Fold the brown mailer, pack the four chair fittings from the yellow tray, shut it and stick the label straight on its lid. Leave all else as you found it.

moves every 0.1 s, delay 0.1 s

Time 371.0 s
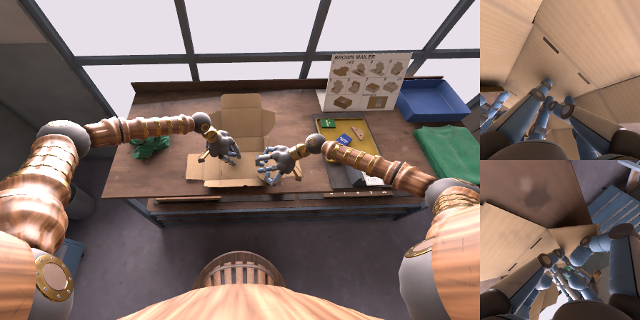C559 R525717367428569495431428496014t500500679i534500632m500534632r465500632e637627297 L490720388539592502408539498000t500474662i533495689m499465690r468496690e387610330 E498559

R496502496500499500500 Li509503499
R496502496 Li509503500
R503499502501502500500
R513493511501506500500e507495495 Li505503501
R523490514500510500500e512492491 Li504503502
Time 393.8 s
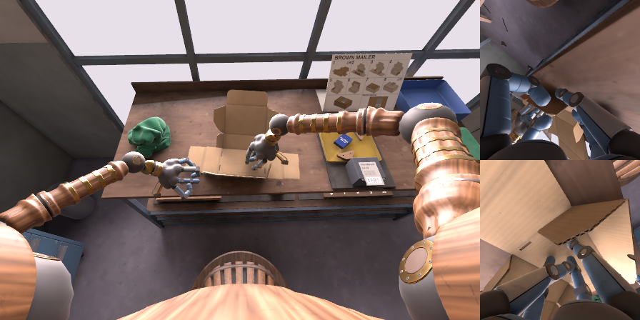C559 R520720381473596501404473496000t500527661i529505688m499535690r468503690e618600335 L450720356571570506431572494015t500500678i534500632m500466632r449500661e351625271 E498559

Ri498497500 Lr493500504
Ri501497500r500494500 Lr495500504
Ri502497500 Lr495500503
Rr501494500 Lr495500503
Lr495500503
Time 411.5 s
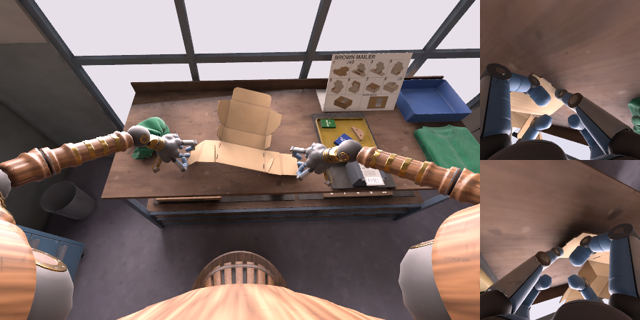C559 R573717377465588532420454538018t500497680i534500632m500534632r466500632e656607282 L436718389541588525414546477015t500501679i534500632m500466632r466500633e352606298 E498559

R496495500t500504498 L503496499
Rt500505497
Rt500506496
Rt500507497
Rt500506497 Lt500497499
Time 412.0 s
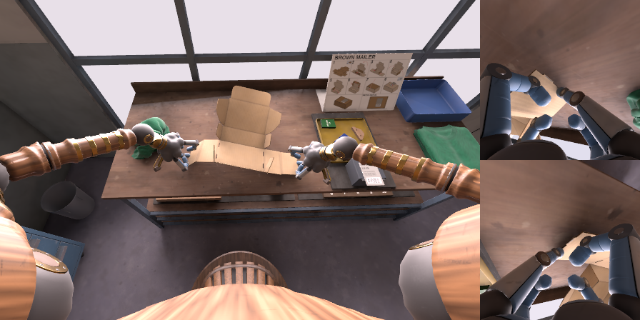C559 R572716377468589532418457538016t500499679i534500632m500534632r466500632e656607284 L436718389537589525413543478018t500503680i534500632m500466632r466500633e353604300 E498559

R499499499
R501502499501500504500t500505497 L500501500500499497500t500496498
R504505498501500509500 L498502500500499492500t500494497e499509492
R507508497501499512500 L495505499499500488500i501500501
R509509498501499513500 L493508499499500487500t500494497
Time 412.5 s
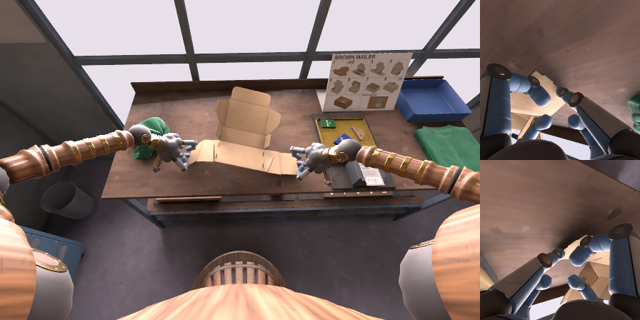C559 R573718377461586533422450538013t500502678i534500632m500534632r466500632e657607282 L436718390544586525416550477016t500501679i534500632m500466632r466500633e352606298 E498559

R508509499502500513500 L492510500500500487500
R508510499502501512500t500502499 L492510500500500488500
R508509499501501511500t500501499 L492508500499500489500t500499499
R507506499501500510500t500499500e490531478 L493506500499499490500
R508503498501499506500e493520485 L491502500500499494500t500500499e506513494
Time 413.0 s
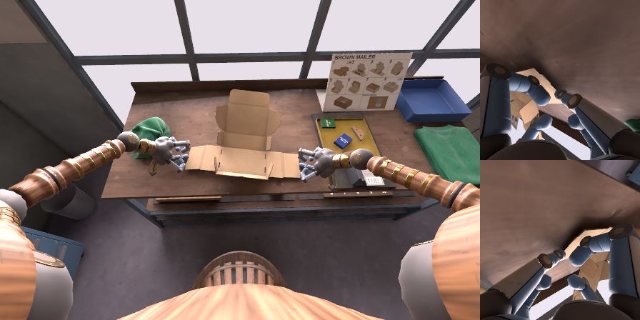C559 R578723377442573535437432537011t500503677i534500632m500534632r466500632e655616271 L432723390564573523431568475012t500497677i535500632m500466632r466500633e356624286 E498559

R511499498t500498501e498508492 L488497501t500501500e501502499
R512492498500500501500t500498502e503498495 L487490501t500503502e497495500
R509486498e505492497 L489486500500500500500e494492500
R506488498e504493499 L493488500
Re501498501
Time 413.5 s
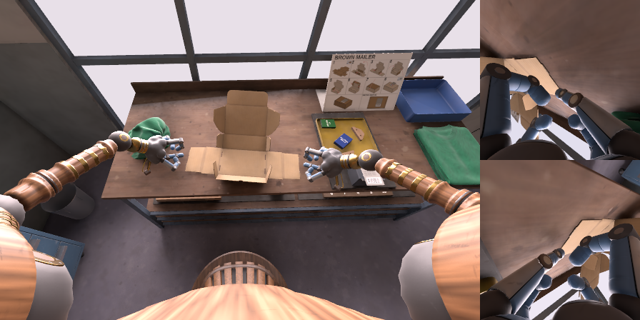C559 R583719376440572535438430536014t500500679i534500632m500534632r466500632e657616267 L426719391565572524432569475015t500500679i535500632m500466632r466500633e354622284 E498559

L500499499
hold
hold
hold
R500499500
L499499499
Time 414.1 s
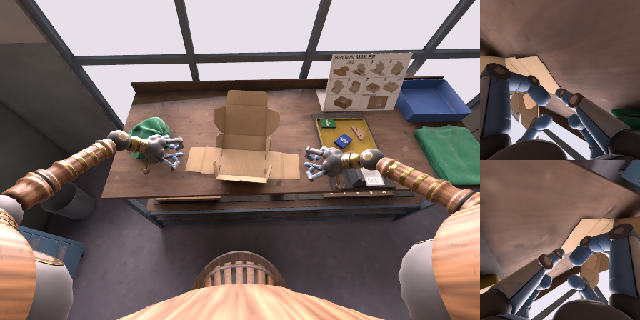C559 R583719376440572535438430536014t500500679i534500632m500534632r466500632e657616267 L426719391565572523432569475015t500500679i535500632m500466632r466500633e354622284 E498559

hold
hold
hold
L505486500500508502500
L511473500500515503500
L513468500499518504500e501475530
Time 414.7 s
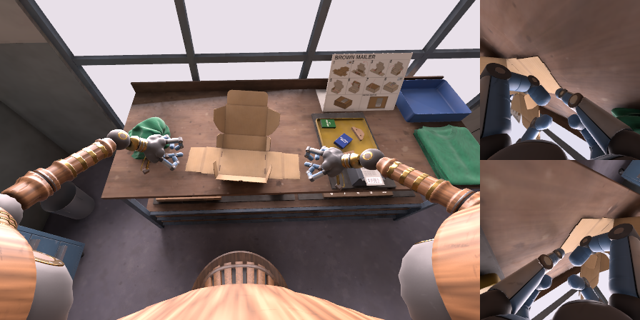C559 R583719377440572535438430536014t500500679i534500632m500534632r466500632e657616267 L428715391565573518429568481015t500500679i535500632m500466632r466500633e354618288 E498559

L514469499499518505500e502473533
L517465500499518505500e504471533
L523462499499516506500e506469534
R500498499 L529462498500512507500e506467532
L535464496500507508500e506465530
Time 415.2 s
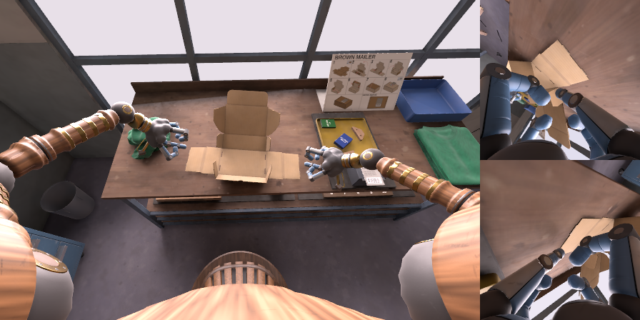C559 R583719376440572535438430536014t500500679i534500632m500534632r466500632e657616267 L438696390560580498420560504015t500500679i535500632m500466632r466500633e354601304 E498559

L539465495500503509500
L540465495500501509500
L540466496501500509500e516463531
L537469496501500508500e519463531
L523481497500500505500e514478520
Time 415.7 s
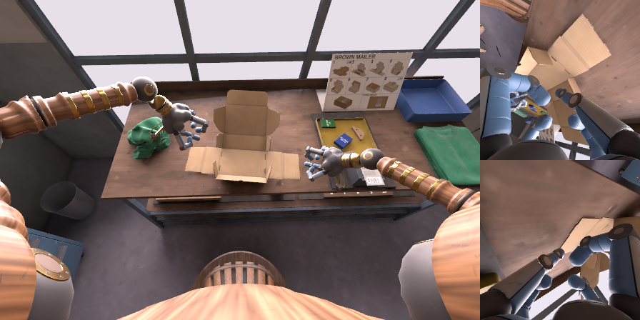C559 R583719376439572535438430536014t500500679i534500632m500534632r466500632e657616267 L459678388544590496411544508015t500500679i535500632m500466632r466500633e360579320 E498559

R499499499 L507493498e506496507
hold
hold
hold
hold
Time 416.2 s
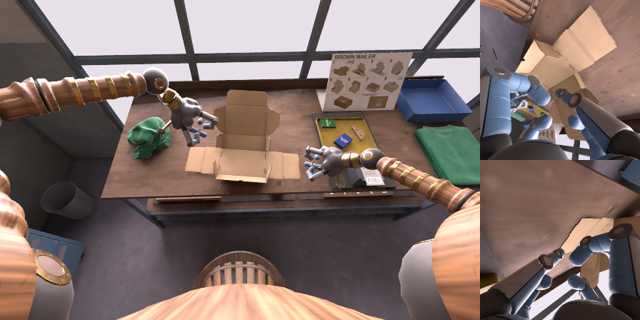C559 R583718376440572535438430536014t500500679i534500632m500534632r466500632e657615267 L462674388542591496410542507015t500500679i535500632m500466632r466500633e361577321 E498559

Lt500498499i498500504m500502504r502500504
Lt500490495i494499522m500505523r506499522
Lt500485491i492497544m499507545r508498544
Lt500475483i503495549m499497549r497497549
Li501496532m499499532r499497532
